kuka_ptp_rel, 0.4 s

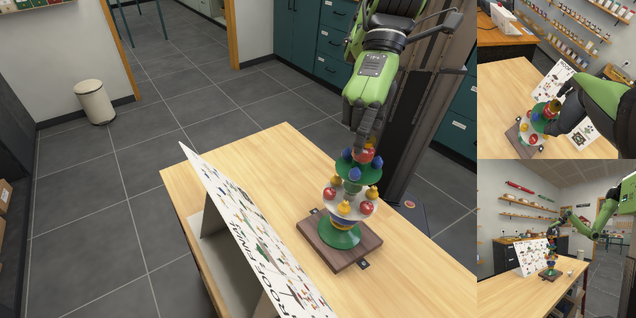R joints 17 8 114 -94 24, 543 -209 1091, 5 11 -99, 93 -37 0, 45, tips 15 7 125, 16 91 125, 6 42 71, -10 41 62. Torso joints 890. Camera 975 -286 1403, -68 -28 -67, -31 95 -8

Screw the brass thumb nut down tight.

PTP_REL {A1 0.73, A2 -0.83, A3 -0.04, A4 -1.18, A5 -11.70}
GRIP(45.1)
SET_index({index_x -0.3, index_y -1.4, index_z 0.4})
SET_middle({middle_x -0.2, middle_y 0.3, middle_z 1.3})
SET_ring({ring_x 0.0, ring_y 0.2, ring_z 1.4})
